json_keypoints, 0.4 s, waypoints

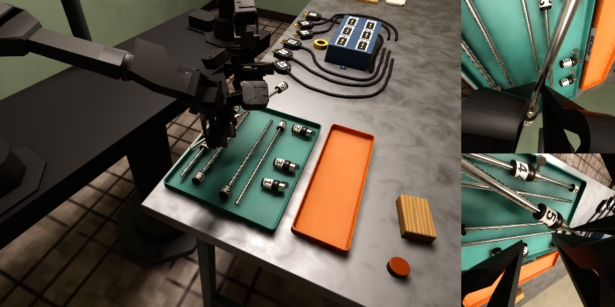R 461 -95 131, 5 58 -81, -55 69 46, 38. L 446 2 123, 31 -29 -90, 88 -28 39, 10. Camera 754 -538 587, -39 58 -72, 82 57 2
{"right": {"points": [455.0, -165.0, 228.5, 477.0, -115.3, 117.6, 445.0, -75.0, 144.6]}, "left": {"points": [408.3, 36.4, 231.1, 459.0, -2.2, 128.3, 433.1, 6.0, 116.7]}}

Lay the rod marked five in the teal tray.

{"right": {"points": [516.3, -150.6, 204.7, 541.8, -137.7, 84.6, 523.0, -85.0, 100.3]}, "left": {"points": [420.7, 15.9, 199.4, 449.1, -7.7, 84.8, 429.4, -7.9, 81.7]}}
